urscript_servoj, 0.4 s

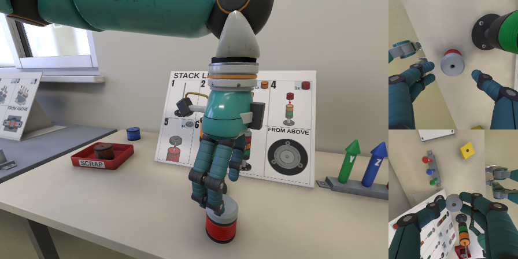R joints 119 71 -74 99 107 -98 -116, 501 -207 298, 0 0 -100, -99 14 0, 21, tips 0 -20 145, 12 18 146, -12 18 146. L joints 103 46 -81 115 -96 82 74, 402 44 91, 0 0 -100, 95 -31 0, 62, tips 0 40 146, 12 -39 147, -12 -39 147. Torso joints 412. Base. Head 17 19. Camera 189 27 254, 90 28 -32, 29 -96 0
servoj([2.0694, 1.2435, -1.2831, 1.7316, 1.8715, -1.7032, -2.0270]) # right
rq_move(213) # right
set_thumb([0.000, -0.020, 0.145]) # right
set_index([0.012, 0.018, 0.146]) # right
set_middle([-0.012, 0.018, 0.146]) # right
servoj([1.7991, 0.8022, -1.4175, 2.0124, -1.6693, 1.4236, 1.2927]) # left
rq_move(129) # left
set_thumb([0.000, 0.040, 0.146]) # left
set_index([0.012, -0.039, 0.147]) # left
set_middle([-0.012, -0.039, 0.147]) # left
set_torso([0.412])
set_base([0.000, 0.000, 0.0000])
set_head([0.2974, 0.3303])

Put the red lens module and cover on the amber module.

servoj([2.0677, 1.2428, -1.2838, 1.7313, 1.8711, -1.7021, -2.0273]) # right
rq_move(243) # right
set_thumb([0.000, -0.007, 0.140]) # right
set_index([0.012, 0.009, 0.143]) # right
set_middle([-0.012, 0.008, 0.142]) # right
servoj([1.7410, 0.7687, -1.4853, 1.9714, -1.7560, 1.3579, 1.2881]) # left
rq_move(157) # left
set_thumb([0.000, 0.033, 0.146]) # left
set_index([0.012, -0.032, 0.147]) # left
set_middle([-0.012, -0.032, 0.147]) # left
